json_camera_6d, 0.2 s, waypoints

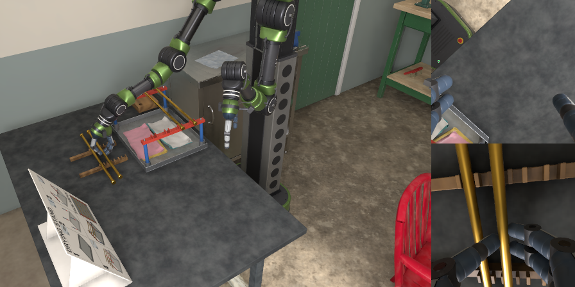R -510 37 1735, -10 83 55, 83 -24 51, 6, tips 0 -11 145, 12 13 147, -12 12 147. L 53 -35 1433, 0 80 60, -18 59 -78, 113, tips 0 66 146, 12 -64 146, -12 -64 147. Base. Camera 1918, 0 -80 -61
{"right": {"position": [-0.510, 0.037, 1.735], "rotation": [-0.556, -0.500, 0.664, 0.825, -0.239, 0.512], "gripper": 0.006, "thumb": [0.000, -0.011, 0.145], "index": [0.012, 0.013, 0.147], "middle": [-0.012, 0.012, 0.147]}, "left": {"position": [0.053, -0.035, 1.433], "rotation": [0.983, 0.108, -0.149, -0.184, 0.595, -0.783], "gripper": 0.113, "thumb": [0.000, 0.066, 0.146], "index": [0.012, -0.064, 0.146], "middle": [-0.012, -0.064, 0.147]}, "base": [0.000, 0.000, 0.000]}

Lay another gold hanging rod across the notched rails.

{"right": {"position": [-0.509, 0.020, 1.721], "rotation": [-0.557, -0.500, 0.663, 0.825, -0.240, 0.512], "gripper": 0.000, "thumb": [0.000, 0.003, 0.138], "index": [0.012, 0.000, 0.141], "middle": [-0.012, -0.001, 0.141]}, "left": {"position": [0.053, -0.035, 1.433], "rotation": [0.983, 0.107, -0.150, -0.184, 0.593, -0.784], "gripper": 0.113, "thumb": [0.000, 0.065, 0.146], "index": [0.012, -0.064, 0.146], "middle": [-0.012, -0.064, 0.147]}, "base": [0.000, 0.000, 0.000]}
